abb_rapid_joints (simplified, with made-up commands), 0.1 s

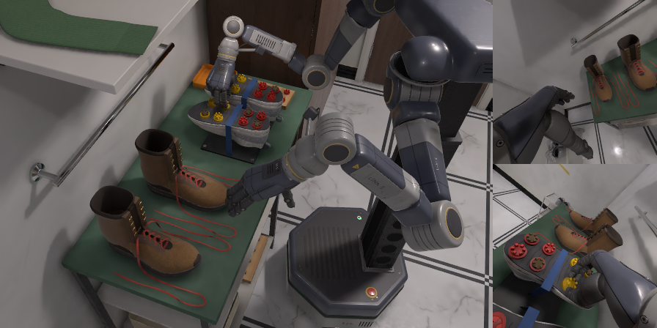R joints -7 33 17 78 27 -100 -71, 521 -132 177, 0 0 -100, 34 94 0, 16, tips 15 29 125, 24 60 125, 6 62 125, -10 43 56, -22 42 51. L joints 89 70 -51 105 75 -95 3, 403 441 410, 0 0 -100, -100 0 0, 96, tips 15 12 123, 21 -106 124, 4 -106 125, -13 -107 122, -28 -104 102. Torso joints 709. Base. Camera 426 972 1144, 1 -65 -76, -100 -3 1
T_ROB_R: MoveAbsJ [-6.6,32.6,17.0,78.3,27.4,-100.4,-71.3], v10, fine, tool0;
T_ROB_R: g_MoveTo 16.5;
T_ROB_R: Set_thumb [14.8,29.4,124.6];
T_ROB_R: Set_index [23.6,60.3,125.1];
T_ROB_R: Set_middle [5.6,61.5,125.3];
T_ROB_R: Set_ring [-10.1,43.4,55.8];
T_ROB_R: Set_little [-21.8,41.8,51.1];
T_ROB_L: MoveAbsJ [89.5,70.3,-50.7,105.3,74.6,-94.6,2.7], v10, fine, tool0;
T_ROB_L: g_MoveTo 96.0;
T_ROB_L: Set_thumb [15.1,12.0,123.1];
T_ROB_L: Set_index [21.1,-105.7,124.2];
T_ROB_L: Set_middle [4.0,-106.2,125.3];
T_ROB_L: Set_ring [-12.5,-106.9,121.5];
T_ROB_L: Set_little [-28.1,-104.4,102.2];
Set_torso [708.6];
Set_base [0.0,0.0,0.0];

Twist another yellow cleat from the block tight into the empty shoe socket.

T_ROB_R: MoveAbsJ [-6.8,32.0,17.2,78.7,27.1,-99.3,-70.2], v30, fine, tool0;
T_ROB_R: g_MoveTo 1.3;
T_ROB_R: Set_thumb [15.1,42.1,121.4];
T_ROB_R: Set_index [22.6,55.4,124.1];
T_ROB_R: Set_middle [5.3,54.7,122.4];
T_ROB_R: Set_ring [-10.2,43.0,55.6];
T_ROB_R: Set_little [-21.4,41.4,51.3];
T_ROB_L: MoveAbsJ [89.4,70.3,-50.7,105.3,74.6,-94.6,2.8], v10, fine, tool0;
Set_base [0.1,0.1,0.0];
